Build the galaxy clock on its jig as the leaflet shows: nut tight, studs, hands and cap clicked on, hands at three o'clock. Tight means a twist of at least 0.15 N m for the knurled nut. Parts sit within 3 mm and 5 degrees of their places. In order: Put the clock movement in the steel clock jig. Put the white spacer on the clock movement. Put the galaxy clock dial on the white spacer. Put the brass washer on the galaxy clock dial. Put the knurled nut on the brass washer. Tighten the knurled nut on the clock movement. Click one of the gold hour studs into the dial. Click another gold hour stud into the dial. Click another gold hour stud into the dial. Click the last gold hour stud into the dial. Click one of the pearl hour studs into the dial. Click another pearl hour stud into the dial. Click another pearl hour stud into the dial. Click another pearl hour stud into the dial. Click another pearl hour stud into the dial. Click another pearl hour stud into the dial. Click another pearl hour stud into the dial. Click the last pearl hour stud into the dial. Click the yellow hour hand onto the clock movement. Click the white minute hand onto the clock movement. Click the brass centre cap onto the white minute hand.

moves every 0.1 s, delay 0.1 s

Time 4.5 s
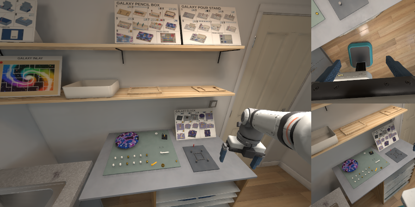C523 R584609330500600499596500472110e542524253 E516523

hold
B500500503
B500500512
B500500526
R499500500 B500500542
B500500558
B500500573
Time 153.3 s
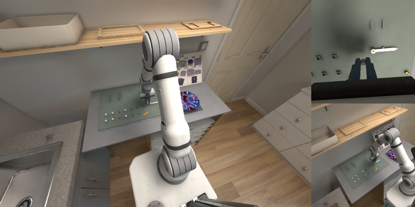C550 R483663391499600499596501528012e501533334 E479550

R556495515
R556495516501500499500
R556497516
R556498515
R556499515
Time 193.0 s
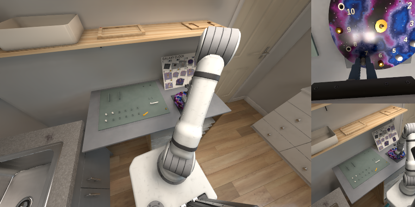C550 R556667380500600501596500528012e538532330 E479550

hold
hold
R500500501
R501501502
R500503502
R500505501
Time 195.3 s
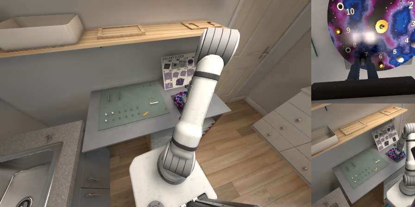C550 R556668380500600500596500528024e538533331 E479550

hold
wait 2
R499492500
R496484499
R484483498
R470487498
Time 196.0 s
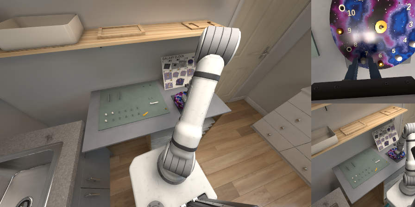C550 R555664380500600500596500528024e535530327 E479550

R456493498
R447496497
R443498496
R442498496
R442498496
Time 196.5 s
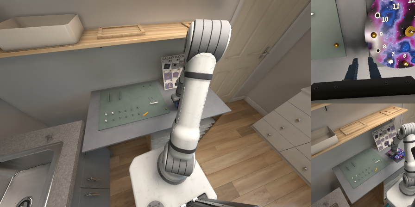C550 R528661378501600500596499528024e522526325 E479550

R442497496
R441498496
R441499496
R441500496
R442500496
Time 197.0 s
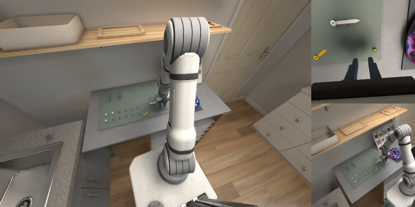C550 R502660376501600500596499528024e509526323 E479550

R442501496
R441502497
R441503497
R441504496
R442504496
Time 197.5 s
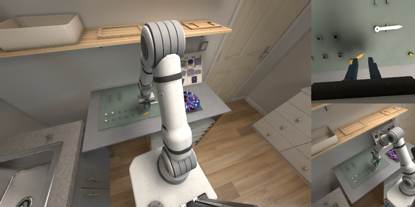C550 R472661374501600500596499528024e494529323 E479550

R442505496500500502500
R442506497
R442506496
R442506496
R442507496
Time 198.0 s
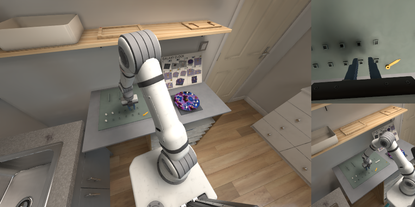C550 R443664372500600500596500528024e479535324 E479550

R443507497
R445507496
R451506496
R459505497
R469503498
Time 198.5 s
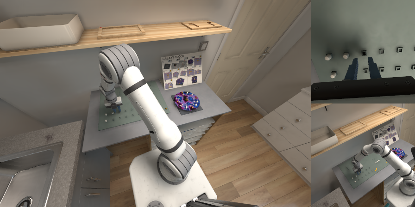C550 R416667370500600500596499528024e464544325 E479550

R479502499
R489501499
hold
hold
hold
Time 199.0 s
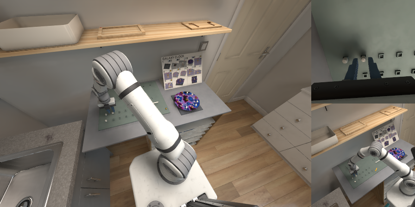C550 R408668369500600500596500528024e461547325 E479550

hold
R501504499
R501509499
R501512499
R500511500
R500507500
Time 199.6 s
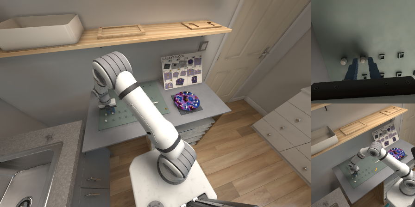C550 R409672369500600500596500528024e460548326 E479550

hold
hold
R500499500499500500476
hold
R500500500500500500500
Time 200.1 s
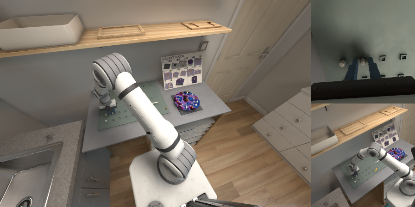C550 R409673369500600500596500528016e459549326 E479550

hold
hold
hold
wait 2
R501492500
R505485501
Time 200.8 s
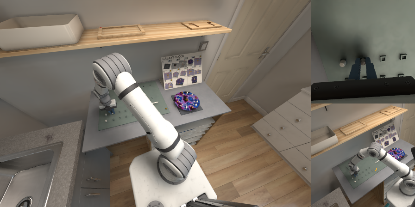C550 R409672369500600500596500528012e460548326 E479550

R518483502
R532488504
R546491506
R553492506
R557493506
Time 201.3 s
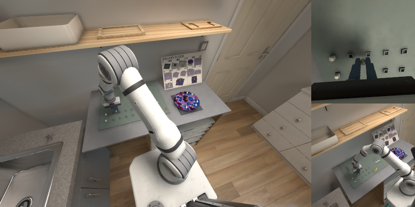C550 R426666371499600500596501528012e471540325 E479550

R558493506
R558493507
R558493507500500499500
R557494507
R557495507
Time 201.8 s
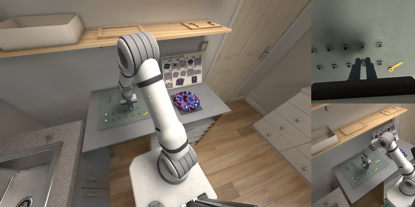C550 R455662375499600500596501528012e487532325 E479550

R558496507
R559497507
R559498507
R558498507
R558499507
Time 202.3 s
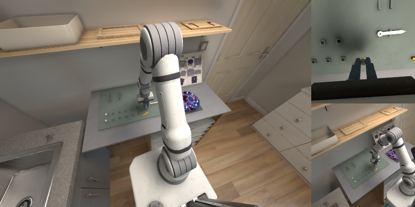C550 R485661378499600500596501528012e502528325 E479550

R558500507
R558501507
R558502507
R559502507
R559503507500500498500
